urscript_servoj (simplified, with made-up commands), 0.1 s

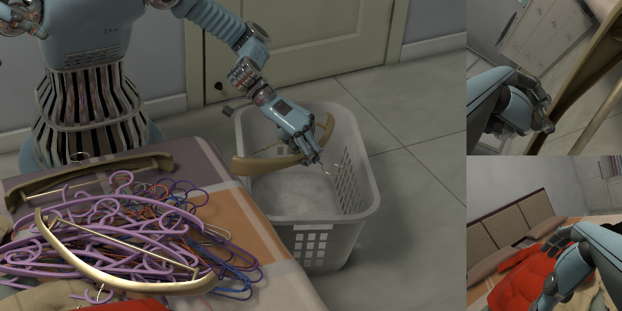R joints 22 113 52 135 -118 81 -35, 621 -229 948, 68 58 -45, 66 -75 3, 108, tips 16 23 126, 25 155 127, 7 155 127, -11 156 122, -28 156 103. L joints 23 53 5 126 4 -78 45, 617 388 516, 3 25 -97, -93 -35 -12, 9, tips 16 -76 125, 25 -101 127, 7 -102 127, -9 -64 58, -22 -62 51. Torso joints 24. Camera 1842 -343 1606, -72 32 -61, 40 92 1
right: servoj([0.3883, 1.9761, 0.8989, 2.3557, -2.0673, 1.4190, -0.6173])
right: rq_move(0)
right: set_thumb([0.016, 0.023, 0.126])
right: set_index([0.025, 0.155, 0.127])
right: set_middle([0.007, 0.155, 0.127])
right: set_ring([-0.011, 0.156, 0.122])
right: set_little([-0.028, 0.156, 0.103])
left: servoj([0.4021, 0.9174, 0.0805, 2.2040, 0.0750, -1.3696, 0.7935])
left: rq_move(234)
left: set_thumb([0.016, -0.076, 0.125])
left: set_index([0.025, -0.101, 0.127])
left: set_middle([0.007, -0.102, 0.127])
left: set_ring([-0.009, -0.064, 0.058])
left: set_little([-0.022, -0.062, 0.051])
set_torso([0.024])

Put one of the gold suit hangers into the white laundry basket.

right: servoj([0.3882, 1.9773, 0.8987, 2.3561, -2.0676, 1.4202, -0.6157])
left: servoj([0.3104, 0.8823, 0.1440, 2.1741, 0.0680, -1.3725, 0.8355])
left: rq_move(254)
left: set_thumb([0.017, -0.089, 0.120])
left: set_index([0.024, -0.091, 0.125])
left: set_middle([0.006, -0.093, 0.124])
left: set_ring([-0.010, -0.064, 0.058])
left: set_little([-0.021, -0.062, 0.051])
